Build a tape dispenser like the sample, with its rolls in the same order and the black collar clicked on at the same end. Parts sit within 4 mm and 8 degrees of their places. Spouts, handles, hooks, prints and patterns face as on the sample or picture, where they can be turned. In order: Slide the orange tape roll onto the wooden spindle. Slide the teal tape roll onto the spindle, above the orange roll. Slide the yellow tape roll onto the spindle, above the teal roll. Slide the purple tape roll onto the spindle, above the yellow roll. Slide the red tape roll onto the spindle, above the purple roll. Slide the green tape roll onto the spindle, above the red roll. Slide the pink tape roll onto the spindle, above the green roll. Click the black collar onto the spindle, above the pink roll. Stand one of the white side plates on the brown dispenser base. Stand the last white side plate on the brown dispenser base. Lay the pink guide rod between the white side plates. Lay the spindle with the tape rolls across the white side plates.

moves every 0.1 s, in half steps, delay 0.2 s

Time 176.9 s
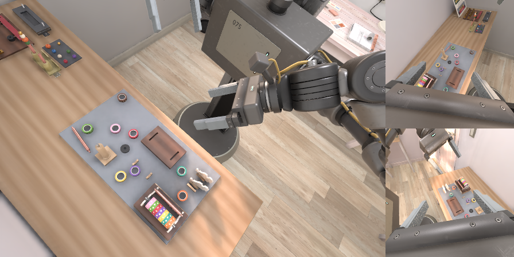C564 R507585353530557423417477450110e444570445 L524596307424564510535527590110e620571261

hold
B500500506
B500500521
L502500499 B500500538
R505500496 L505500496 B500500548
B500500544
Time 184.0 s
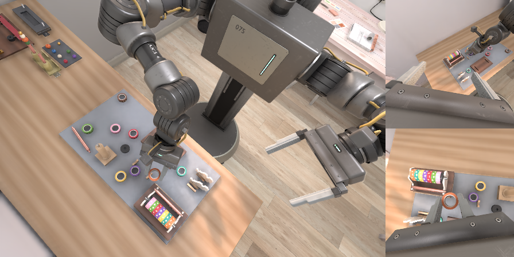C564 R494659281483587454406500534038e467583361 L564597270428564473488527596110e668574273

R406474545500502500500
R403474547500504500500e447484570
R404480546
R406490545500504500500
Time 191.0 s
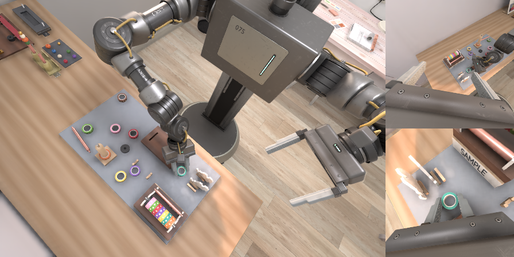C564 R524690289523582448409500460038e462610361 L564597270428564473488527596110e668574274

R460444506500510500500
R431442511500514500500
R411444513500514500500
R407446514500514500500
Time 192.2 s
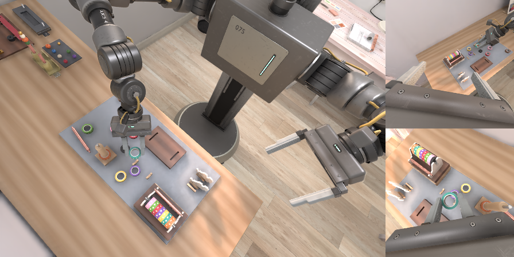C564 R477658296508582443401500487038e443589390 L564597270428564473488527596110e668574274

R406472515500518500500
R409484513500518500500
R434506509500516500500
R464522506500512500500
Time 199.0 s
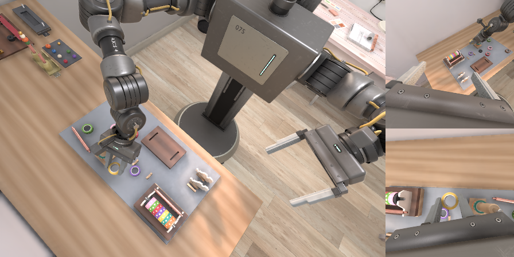C564 R465662285477585453410500543038e454587373 L564596270428564473488526596110e668574273

R444472565502502499500e462478569
R457504551502504499500
R473520529
R488520511
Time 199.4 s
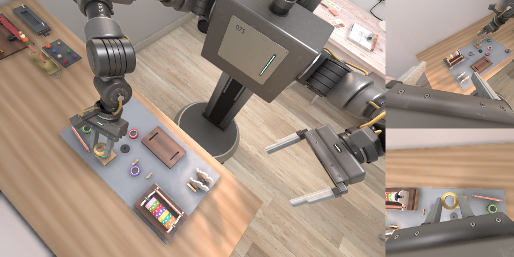C564 R455653296477585453410500544038e448582384 L564596270428564473488527596110e668574274

R496508502
hold
hold
R500518500
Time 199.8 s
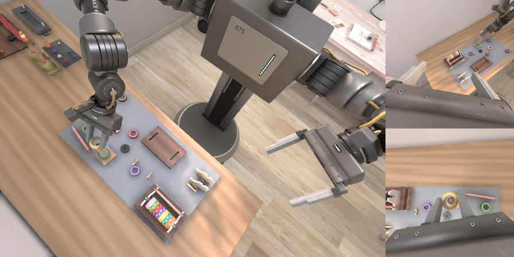C564 R452656300476585454411500546038e446584387 L564596270428564473488526596110e668574274

R497538499
R497558499
R497568499
R500572500
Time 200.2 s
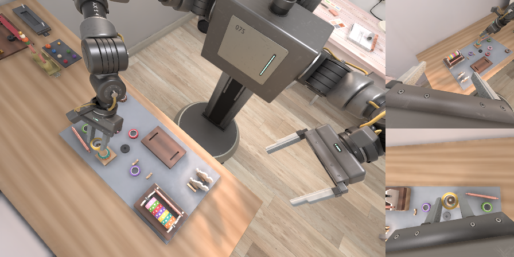C564 R452659300476585454411500546038e445586387 L564596270428564473488527596110e668574274

R500568500
R501556502
R501540502
R500520500
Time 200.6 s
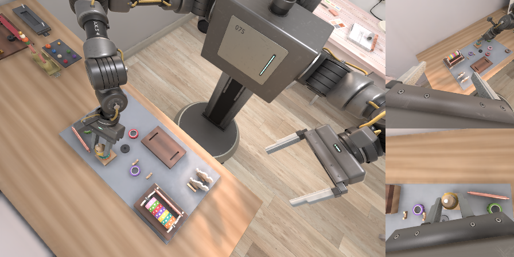C564 R451676300476585454411500546038e444598385 L564596270428564473488527596110e668574274

R500506500
hold
hold
R500500500500500500521
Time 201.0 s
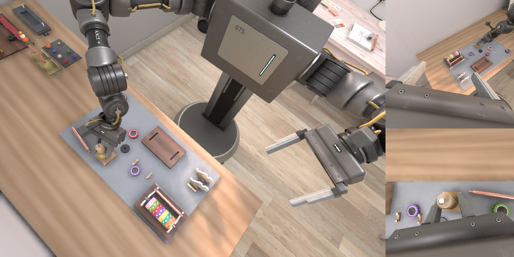C564 R451679300476585454411500546038e444599385 L564596270428564473488527596110e668574274

hold
hold
hold
R501498502
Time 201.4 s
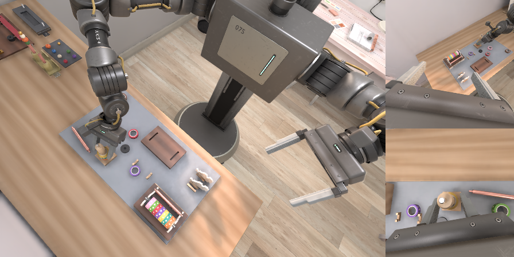C564 R451679300476585454411500546059e444599385 L564596270428564473488527596110e668574274

hold
R501496502
R503484510e498484505
R513472523e496472514
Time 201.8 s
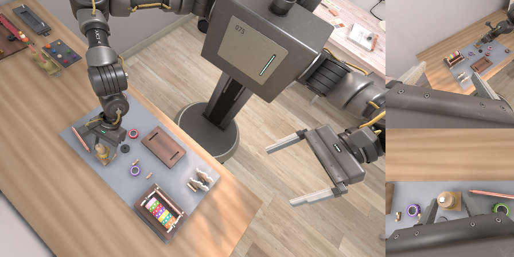C564 R452679300476585454411500546059e444599385 L564596270428564473488527596110e668574274

R529474544500498500500
R547482552500496500500
R564478522500494500500
R575474479502494499500
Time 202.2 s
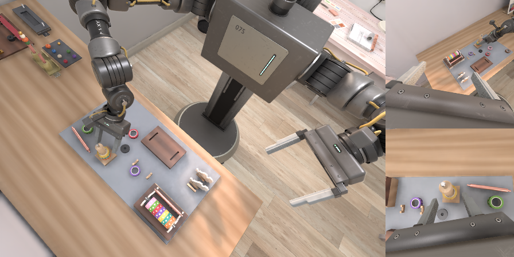C564 R456675306476585454411499545059e443595388 L564596270428564473488527596110e668574273

R582490450502494499500
R581510439502494499500
R569534444e549516427
R555548451500496500500
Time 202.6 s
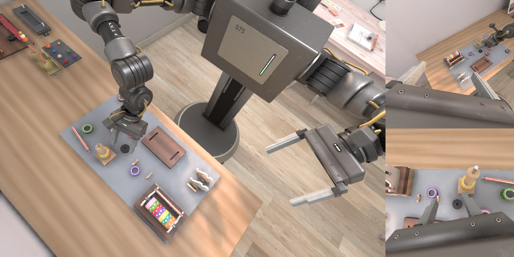C564 R473672300479586453409500540059e450593377 L565597270428564473488526596110e668574273

R535548465500496500500
R518538474
R506520485
hold
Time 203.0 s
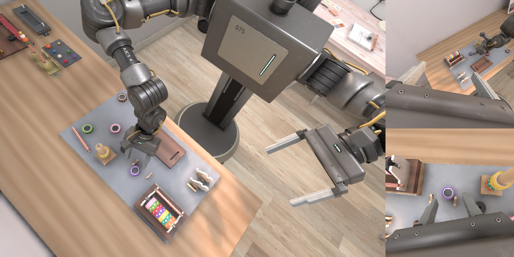C564 R481681292480586453408499539059e456597368 L564596270428564473488527596110e668574273

hold
hold
R498500501
hold
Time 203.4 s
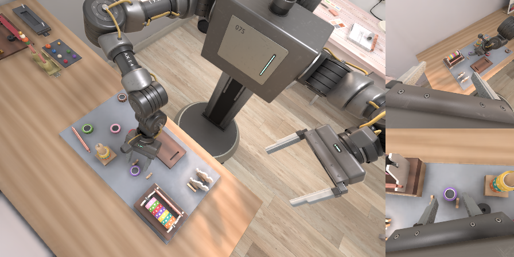C564 R482682291480586453408500538059e457600366 L564596270428564473488527596110e668574273

R498500501500498500500
R498500501
hold
hold
hold
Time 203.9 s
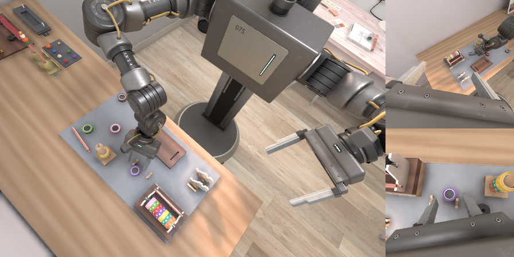C564 R481683291480586453407500538059e457600367 L564596270428564473488527596110e668574273

R497516490
R495532482
R493538479
R492530482
R496518489
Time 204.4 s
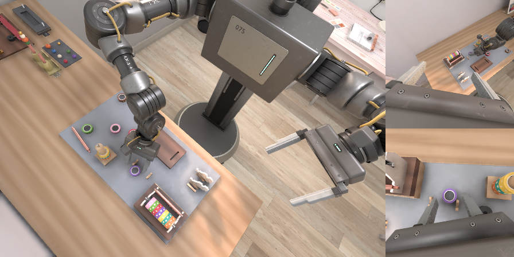C564 R481687289481586453407500538059e458604365 L564596270428564473488527596110e668574274

R499506498
hold
hold
hold
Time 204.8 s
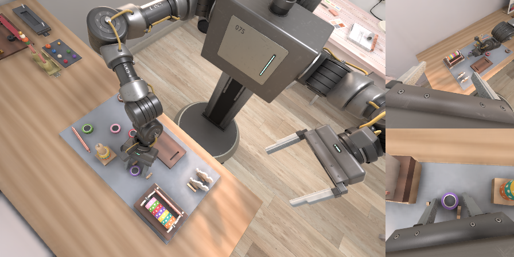C564 R480690287481586453407500538059e458606365 L564596270428564473488527596110e668574273

hold
hold
R503498501
hold
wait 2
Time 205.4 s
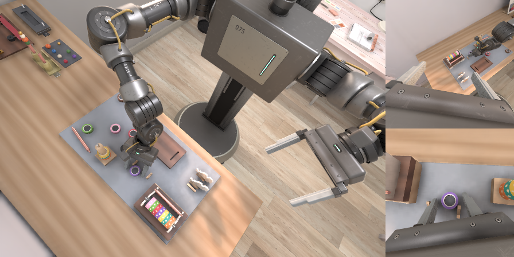C564 R480690287481586453407500538059e458605365 L564596270428564473488527596110e668574273

R500500500500500500477
hold
hold
R500500500
R498484501
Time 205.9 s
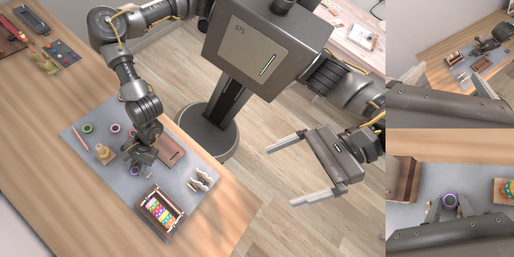C564 R480690287480586453407500538038e458605365 L564596270428564473488527596110e668574273

R496458502500502500500
R487428505500502500497
R476408511500502500500
R464396518500504500500e481428536
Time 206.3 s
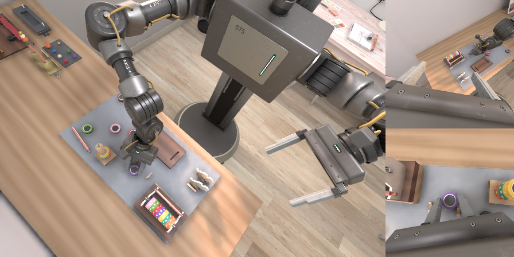C564 R480684287480586453408500538038e458603365 L564596270428564473488527596110e668574273

R459396520e483426539
R453398522500504500500e483432544
R446402525e481438549
R433428532500504500500
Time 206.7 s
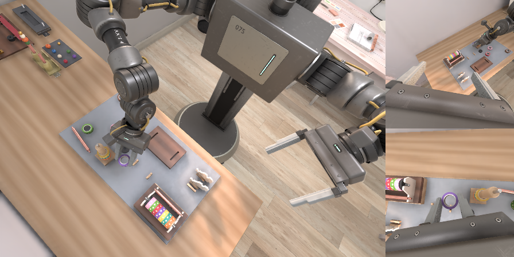C564 R471660291479586453409500541038e454586374 L564596270428564473488527596110e668574273

R418468538
R422506536500504500500
R446528525
R471530514
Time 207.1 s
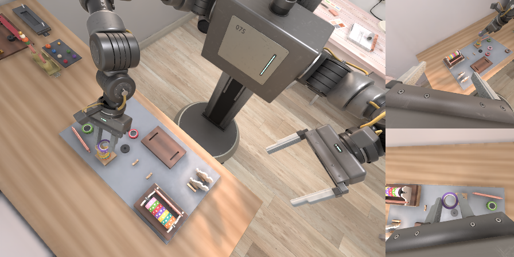C564 R456652298478586453410500543038e447582386 L564596270428564473488527596110e668574274

hold
R500502500501502502500
hold
hold
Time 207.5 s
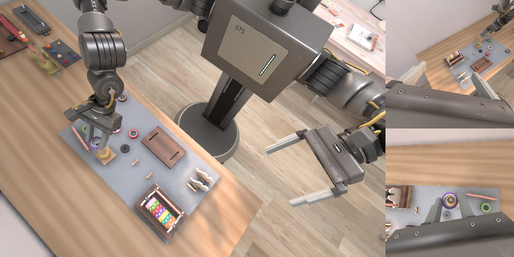C564 R452656300478586454410500543038e445584388 L564596270428564473488527596110e668574273

R497522499
R496548497
R497572499
R499580498
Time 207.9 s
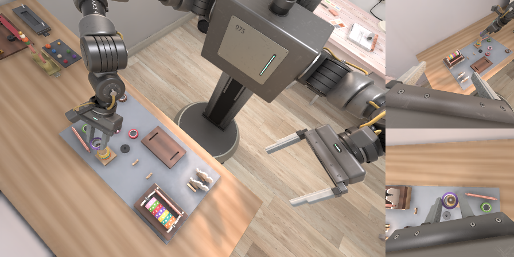C564 R452660300477586454410499544038e445587387 L564596270428564473488527596110e668574273

R498572501
R501552502
R501526502
hold
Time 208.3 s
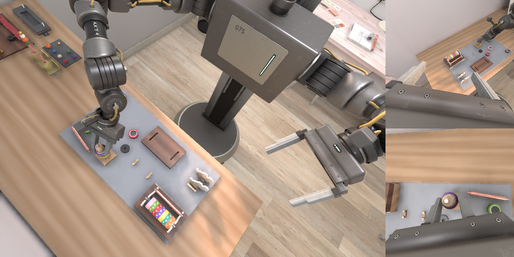C564 R451675300477586454410499544038e444596385 L564596270428564473488527596110e668574273

hold
hold
R500500500500500500510
hold
hold
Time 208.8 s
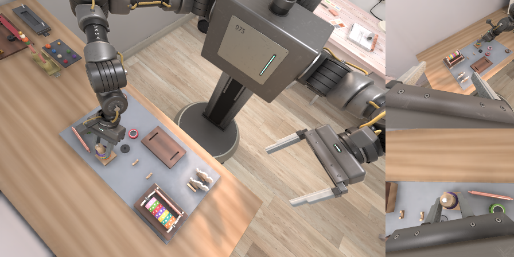C564 R451676300477586454410499544038e444597386 L564596270428564473488527596110e668574273

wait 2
R500498500
R501496502
R506482511
R514472525
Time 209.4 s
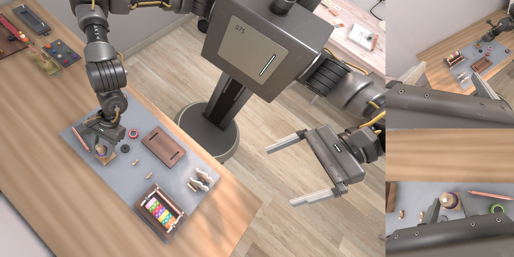C564 R452675300477586454410499544048e444597386 L564596270428564473488527596110e668574273

R531482547500498500500e489480526
R547502565502494499500e487488530
R560516576504492498500e488496527
R567524575501492497500e492502518
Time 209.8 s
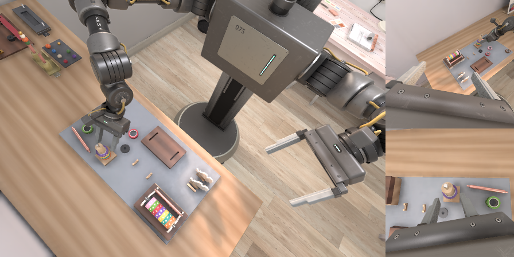C564 R456672307477586454410499543048e443594389 L564596270428564473488527596110e668574273

R568530574502494499500e494508510
R563534568504494498500e496516502
R548534549504494498500e497518499
R528532530
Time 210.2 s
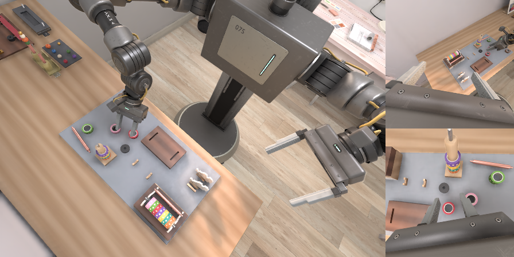C564 R469677322480586453408500538048e441594393 L564596270428564473488527596110e668574273

R514520513
R505508504
R501500502500498500500
R500500500
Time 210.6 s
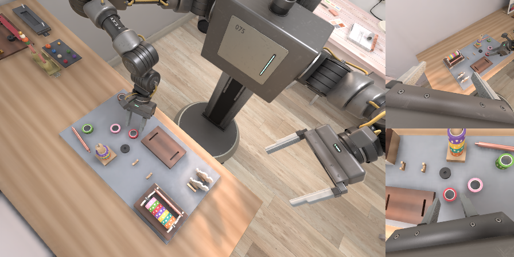C564 R475682328482587454407500536048e441598392 L564596270428564473488527596110e668574273

hold
R499502498
R497516490
R493532483
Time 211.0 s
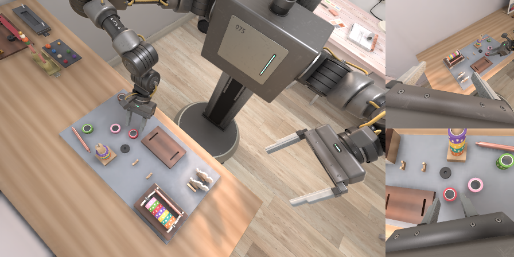C564 R475683328482587454407500535048e440598392 L564596270428564473488527596110e668574273

R492538482
R493532483
R497518490
hold
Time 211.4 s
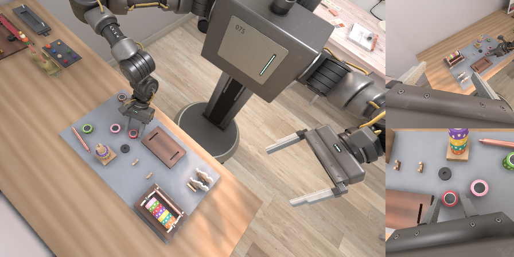C564 R473689325482587454406500535048e440603391 L564596270428564473488527596110e668574273

R500500500
hold
R498500501500500500488
hold
hold
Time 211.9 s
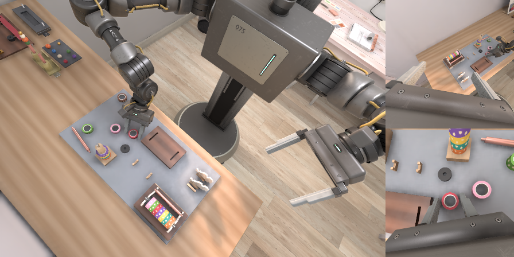C564 R473690324482587454406500535048e440605391 L564596270428564473488527596110e668574273

hold
R500496500
R499472498500502500500
R496442493
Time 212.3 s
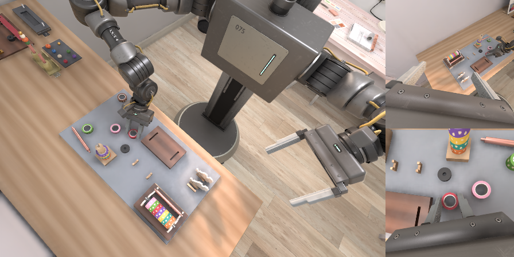C564 R473690324482587454406500535038e440605391 L564596270428564473488527596110e668574273

R486414483500502500500e505434504
R477402474500504500500e507424508
R470394466500504500500e511424508
R468394463500504500500e513432507
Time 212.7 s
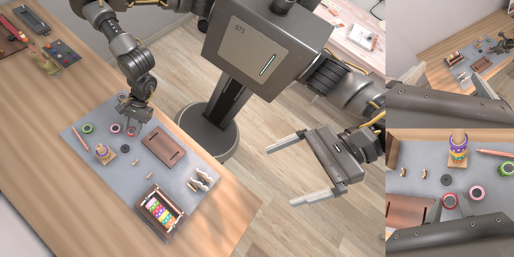C564 R472680322482587454407500536038e441597391 L564596270428564473488527596110e668574273

R461400458500504500500e515442503
R453412448500504500500e515452499
R443450438500504500500
R436488430500504500500
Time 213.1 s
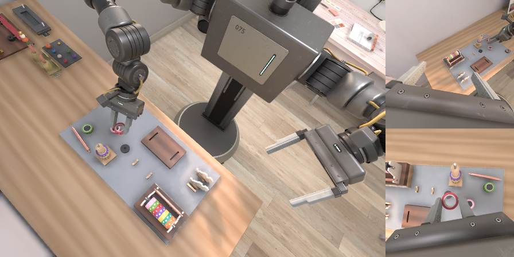C564 R464656313480587455408500540038e444580393 L564596270428564473488527596110e668574273

R447520445501504502500
R467534465
R485526485498502501500
hold
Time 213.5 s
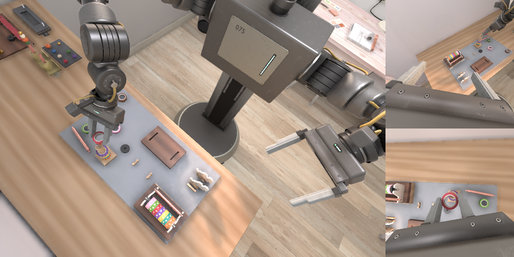C564 R453653302480587456409500542038e446582388 L564596270428564473488527596110e668574274

hold
hold
R501518497
R501540497
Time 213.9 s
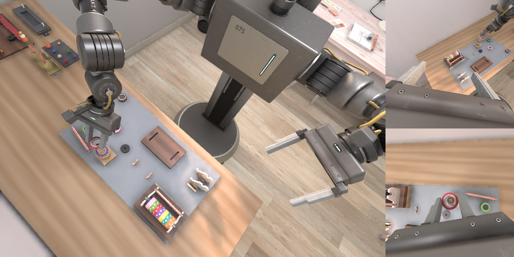C564 R451656300479587455410500543038e446584387 L564596270428564473488527596110e668574273

R500560500
R498566501
R498558501
R500542500
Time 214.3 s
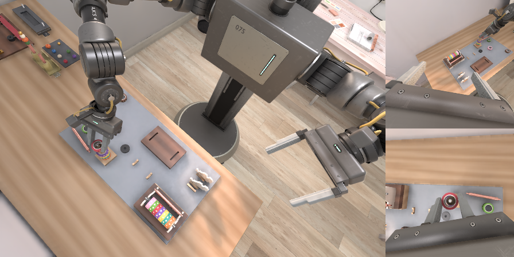C564 R452663299479587455410500543038e445589386 L564596270428564473488527596110e668574273

R503522501
hold
R500500500500500500497
hold
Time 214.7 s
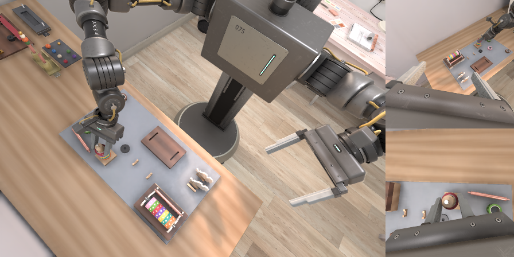C564 R451672300479587455410500543038e444595385 L564596270428564473488527596110e668574273

hold
R500500500
hold
hold
R500500500500500500522
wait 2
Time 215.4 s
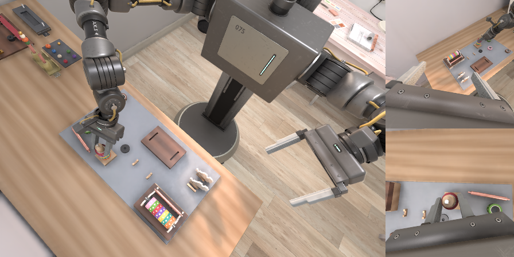C564 R451672300479587455410500543038e444595385 L564596270428564473488527596110e668574273

hold
hold
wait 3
R503490505
R506476515e499476510
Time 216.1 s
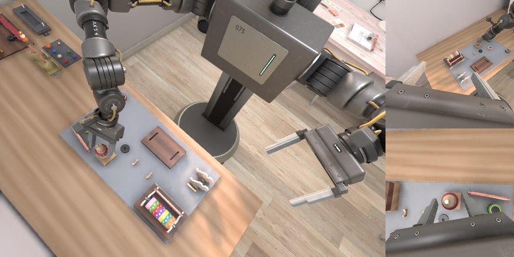C564 R451673300479587455410500543060e444595385 L564596270428564473488527596110e668574273

R512472534500502500500
R518484558500504500500
R504504573500506500500
R472518573500506500500
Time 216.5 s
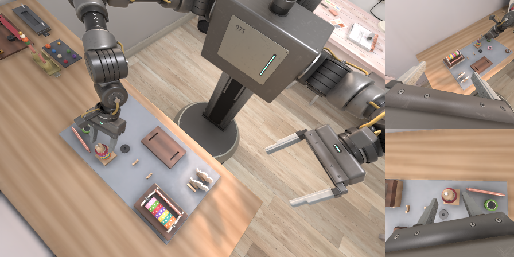C564 R453668304478587456410500544060e444591388 L564596270428564473488526596110e668574273

R442530569500508500500
R429534562498508501500
R428536556498506501500
R431536549500506500500e481524565
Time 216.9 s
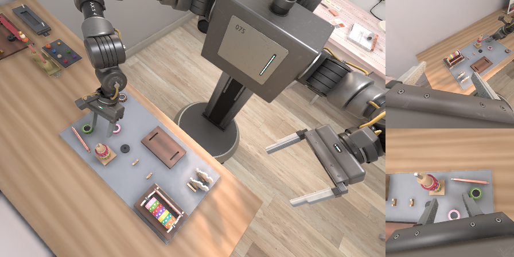C564 R444673321475586456413500549060e436595404 L564596270428564473488527596110e668574273

R443536538500506500500e488522548
R461534524e492520532
R480526513500502500500
R494512506500502500500
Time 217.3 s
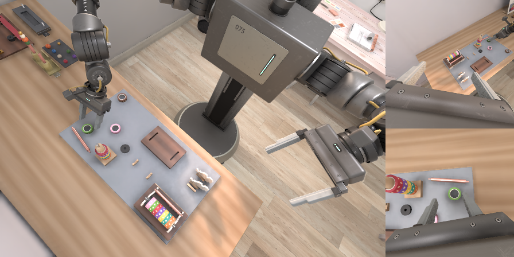C564 R433681329474586457414500552060e433600414 L564596270428564473488527596110e668574273

hold
hold
hold
R494516489
